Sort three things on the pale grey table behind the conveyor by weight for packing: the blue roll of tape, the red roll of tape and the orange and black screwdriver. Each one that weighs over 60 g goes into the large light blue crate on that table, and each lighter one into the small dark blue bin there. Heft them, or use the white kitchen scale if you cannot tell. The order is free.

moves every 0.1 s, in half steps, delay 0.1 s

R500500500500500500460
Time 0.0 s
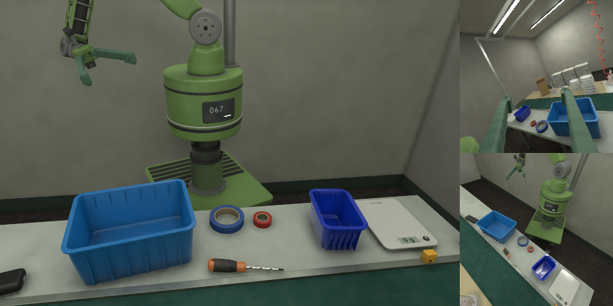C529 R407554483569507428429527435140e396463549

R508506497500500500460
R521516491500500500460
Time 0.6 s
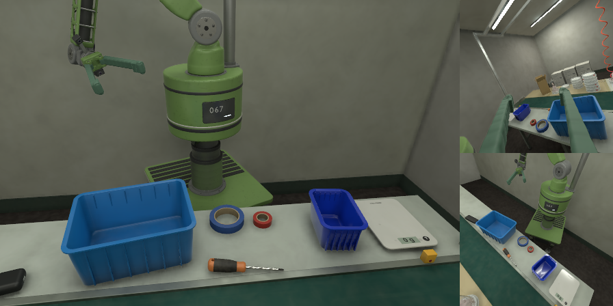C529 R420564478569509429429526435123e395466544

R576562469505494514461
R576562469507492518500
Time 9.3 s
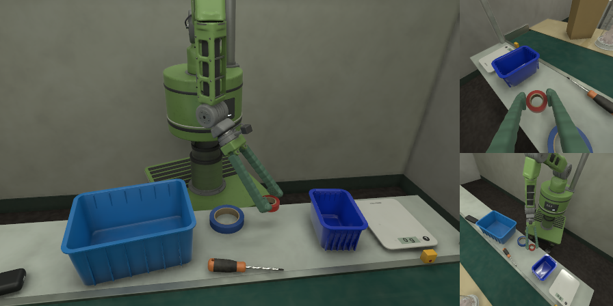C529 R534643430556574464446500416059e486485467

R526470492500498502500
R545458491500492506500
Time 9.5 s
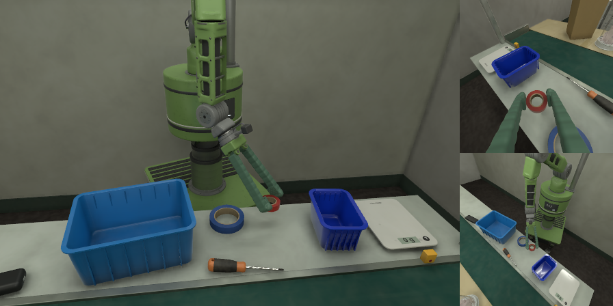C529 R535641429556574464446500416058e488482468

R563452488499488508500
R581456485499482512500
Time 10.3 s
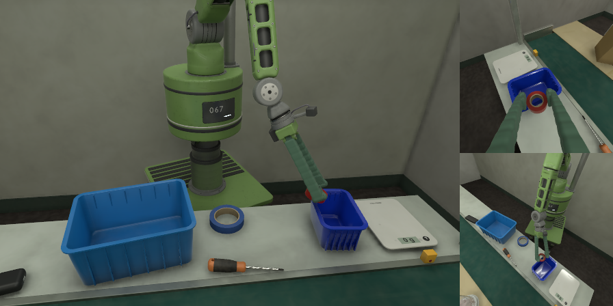C529 R573630424548585478473490404058e516475481

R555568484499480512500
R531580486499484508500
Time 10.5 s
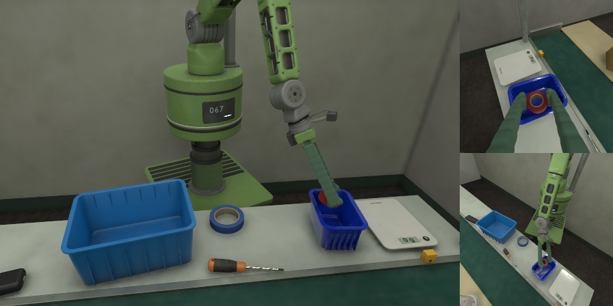C529 R580636422545587481482488402058e521482479

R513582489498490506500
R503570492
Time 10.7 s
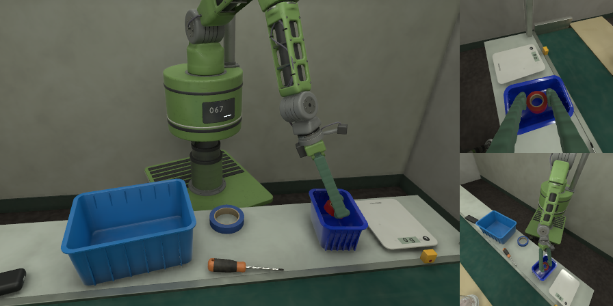C529 R583645421543589484488487401058e524491476

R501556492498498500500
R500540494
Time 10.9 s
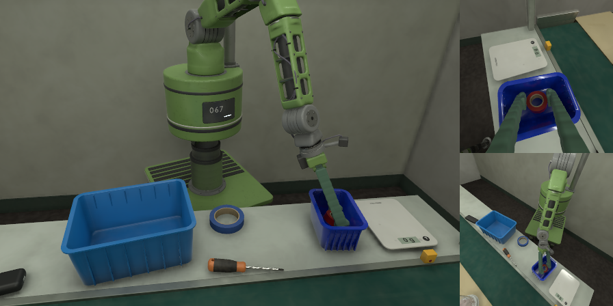C529 R584653420543589484490487401058e525496474

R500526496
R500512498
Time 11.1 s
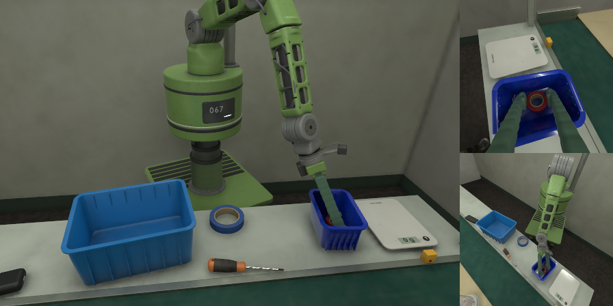C529 R584657419543589484490487401058e525499474

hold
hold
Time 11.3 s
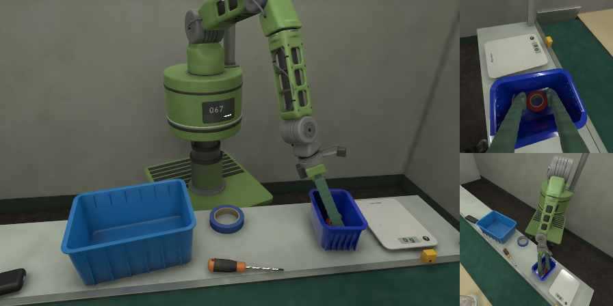C529 R584657419543589483490486401058e525499474

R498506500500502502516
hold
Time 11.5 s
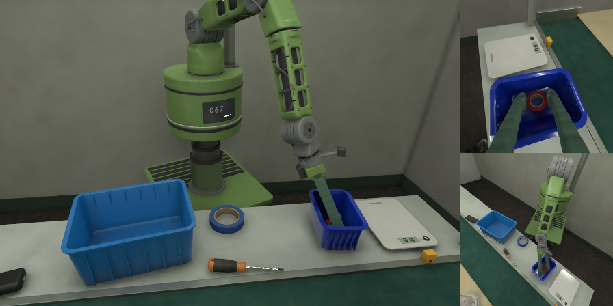C529 R584657419543589483490486401058e525499474

hold
hold
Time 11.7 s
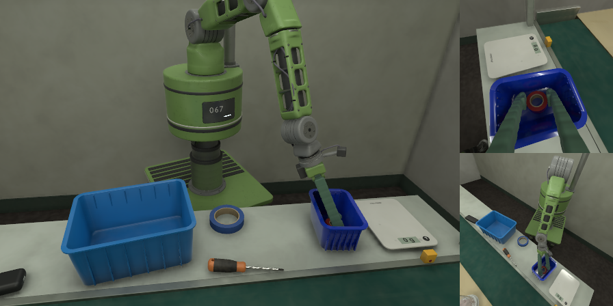C529 R584657419543589483489486401059e525499474

hold
hold
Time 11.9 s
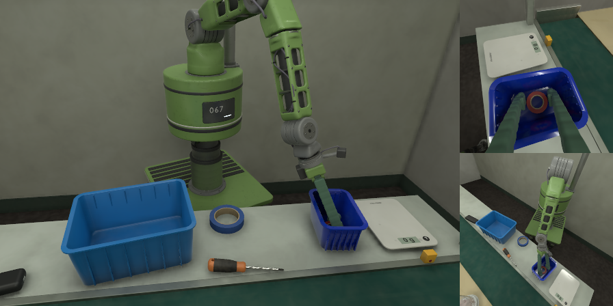C529 R584658419543589483489486401073e525500474

hold
hold
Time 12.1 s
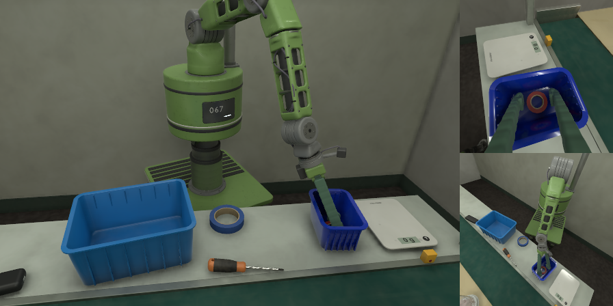C529 R584657419543589483489486401074e525499474

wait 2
R496484500
R488464501
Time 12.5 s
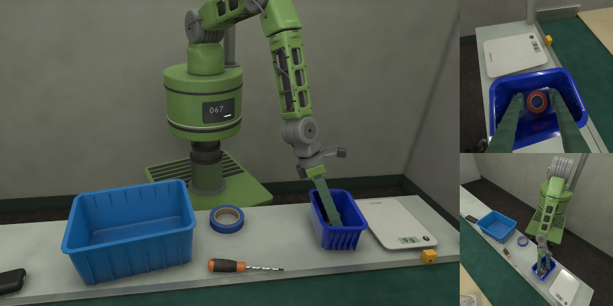C529 R583657419542589483489486401074e525498474

R478438501
R470422502
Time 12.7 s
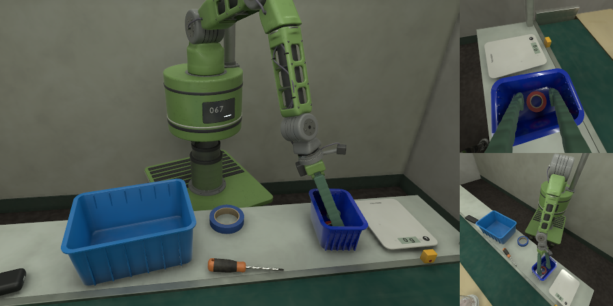C529 R582652419543589483489486402074e523492475

R458416503502506500500
R444420506502512498540
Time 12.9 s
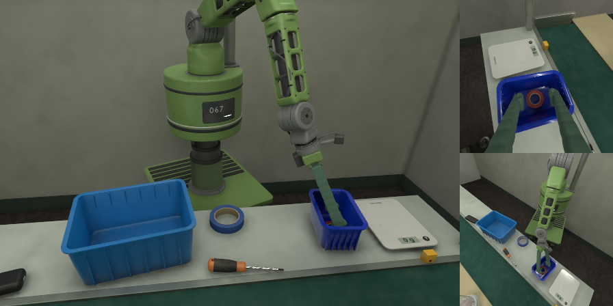C529 R578643419543589482488486402074e519483477

R430434505502518494540
R420450505501524492540
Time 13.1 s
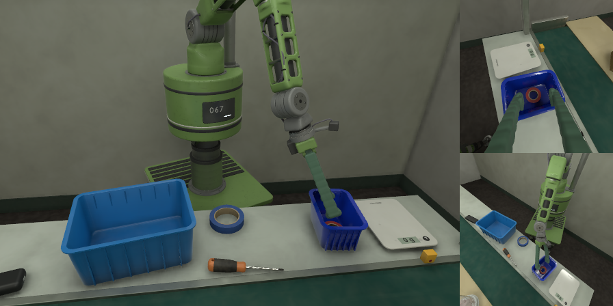C529 R571634420543588480482486402074e513475480

R412466506501528492540
R406480508501528492540
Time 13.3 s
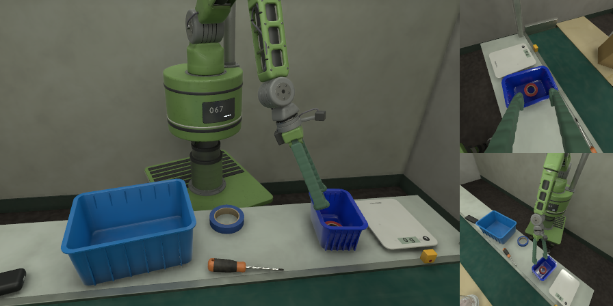C529 R562629420544586476472487405077e507470481

R402494509501528490540
R400504509501530490540
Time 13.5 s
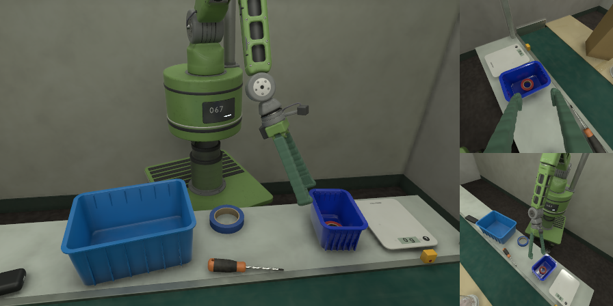C529 R551627421544585471462489408093e501468480

R398514511499532492540
R401522515499532492500
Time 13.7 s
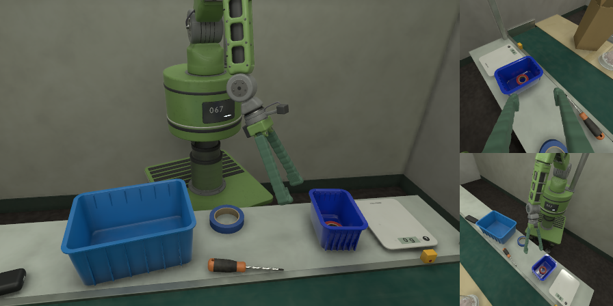C529 R540628422544583466450491414111e495467479

R403530518501530492500
R405536520501530492500
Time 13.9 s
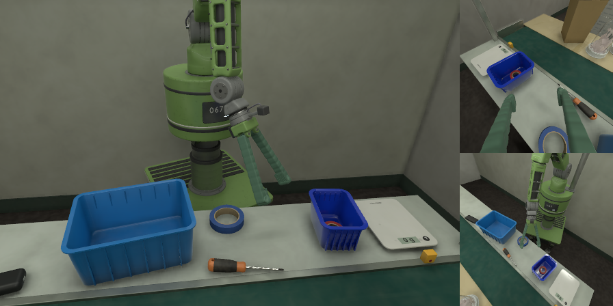C529 R529630424543581461440493420129e488470476

R409542524499532492500
R416548526499530492500
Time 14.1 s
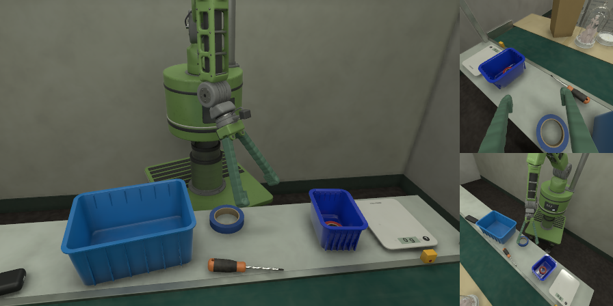C529 R519635426541580456431496428138e482474472

R424550527499524492500
R432548527500520494500
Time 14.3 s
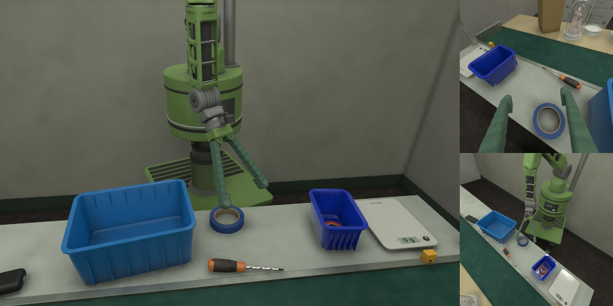C529 R509640429539579452424498436138e475480468

R445540524500512498500
R461534519500506500500
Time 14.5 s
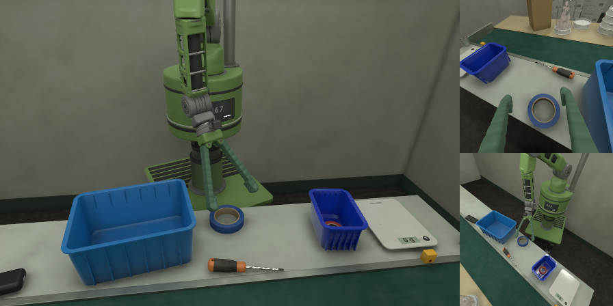C529 R502645432537577449419500441138e470486466

R473526514
R483516509502502500500
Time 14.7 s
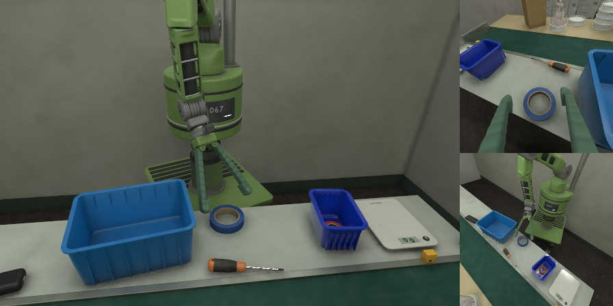C529 R498649434537577448419500442138e466489465

R492506505
hold
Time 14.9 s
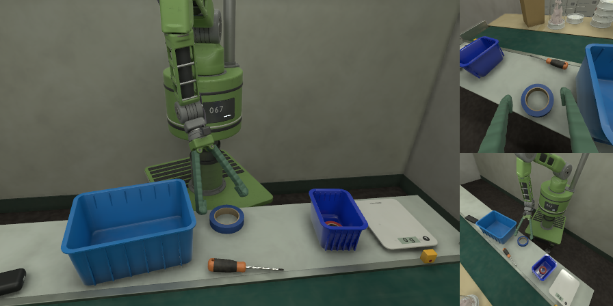C529 R497650434537578449418500442138e465490464

hold
hold
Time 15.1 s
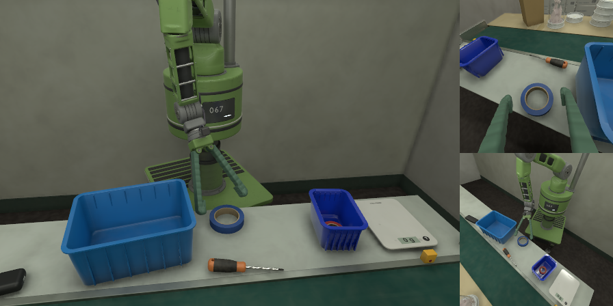C529 R497650435537578449418500442138e465490464

R504516494
R507532487
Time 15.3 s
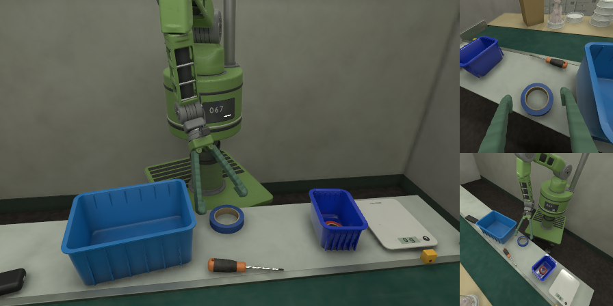C529 R497651434537578449418500442138e465491464

R511542483
R511542485
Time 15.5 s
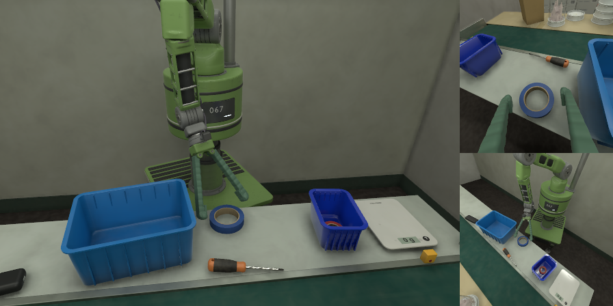C529 R498656432537578449418501442138e467496462

R509534489
R505522492
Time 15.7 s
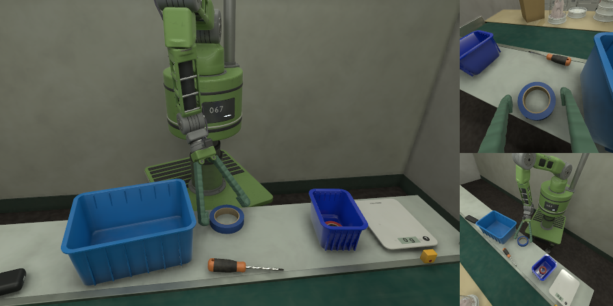C529 R499660431537578449418501442138e468500461

R502510496
hold
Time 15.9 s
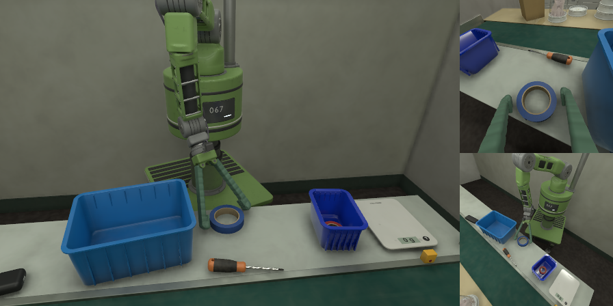C529 R499661430537578449418501442138e468501460

R500500500
R500500500500500500461
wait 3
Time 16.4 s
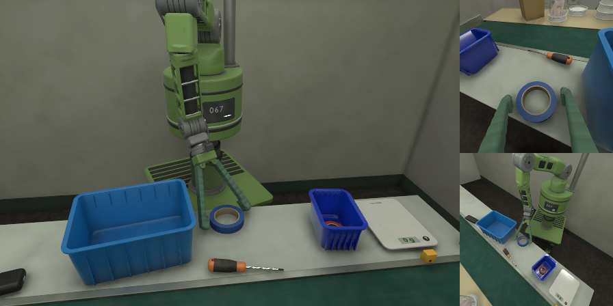C529 R499661430537578449418501442137e468501460

hold
hold
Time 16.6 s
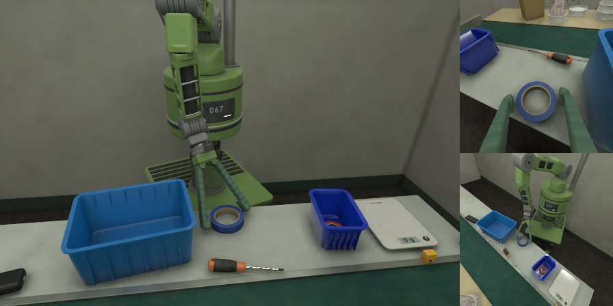C529 R499661430537578449418500442122e468501460

hold
hold
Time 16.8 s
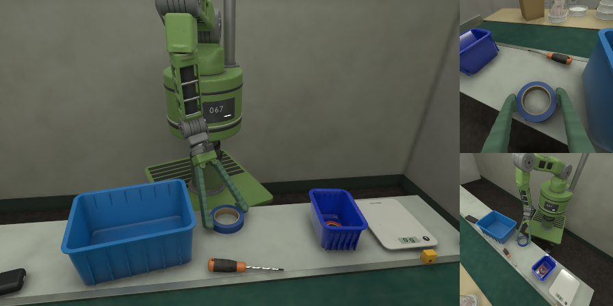C529 R499661430537578449418501442112e468501460

hold
hold
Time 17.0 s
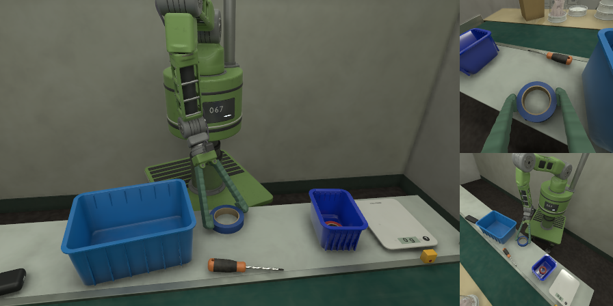C529 R499661430537578449418501442112e468501460

hold
hold
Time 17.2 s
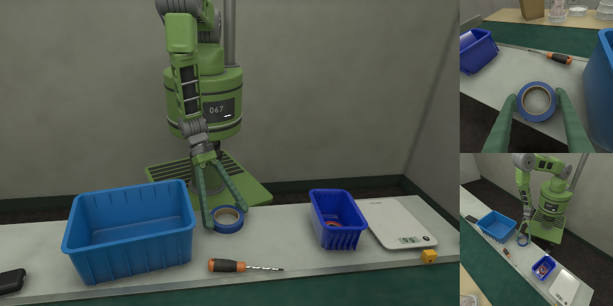C529 R499661430537578449418501442111e468501460

hold
hold
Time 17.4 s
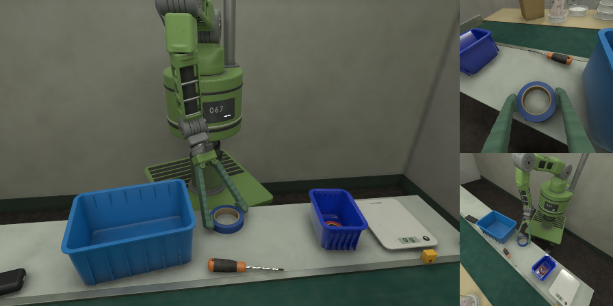C529 R499661430537578449418501442111e468501460

R500488500
R498474500
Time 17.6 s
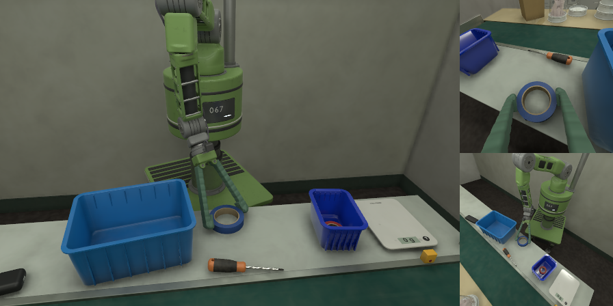C529 R499660430537578449418501442111e468500460

R496456498
R492446497
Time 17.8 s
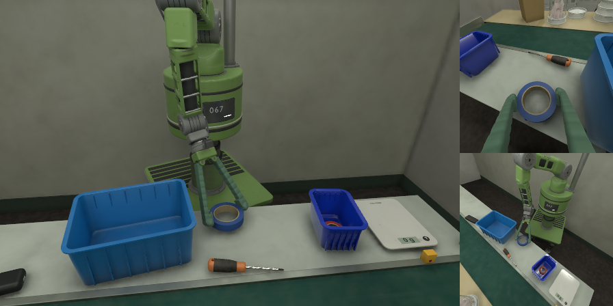C529 R499656430536578449418500442111e468496462

R486444495
R484450493500500500500
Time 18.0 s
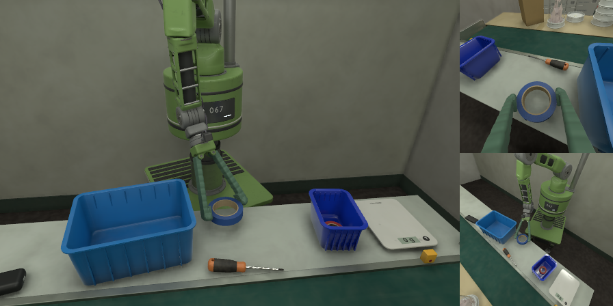C529 R497649430536578449418500443111e467489465

R488464495
R492478497
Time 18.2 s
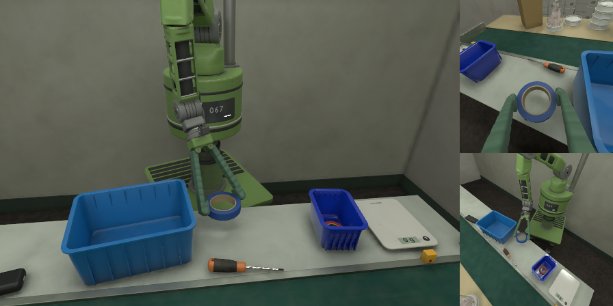C529 R496645429536578449418500442111e466484467

R494490498
R498496498
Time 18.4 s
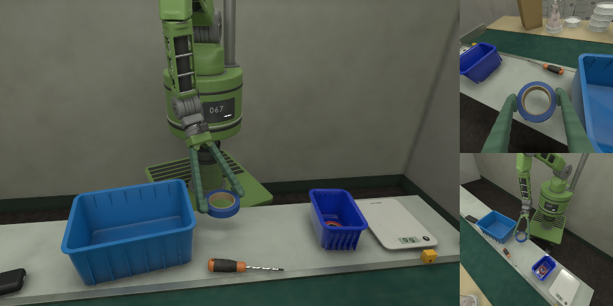C529 R495644429536578449418500442111e465483468

hold
hold
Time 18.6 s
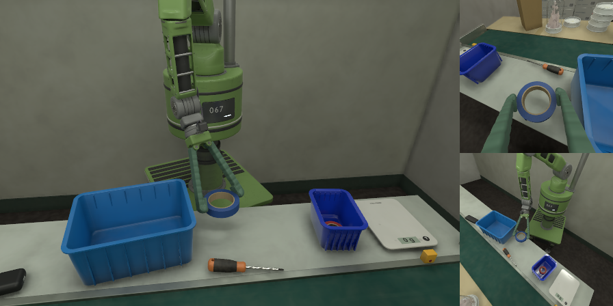C529 R495644429536578449418500442111e465483468

hold
hold
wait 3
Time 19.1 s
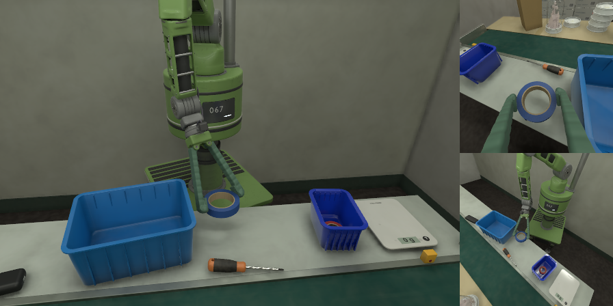C529 R495644429536578449418500442111e465483468

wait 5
R500482502
R500462504
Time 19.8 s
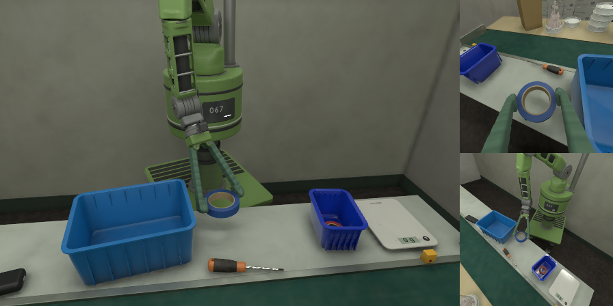C529 R495642429536578449418500443111e465482468

R496438502500504500500
R488422499500508500500
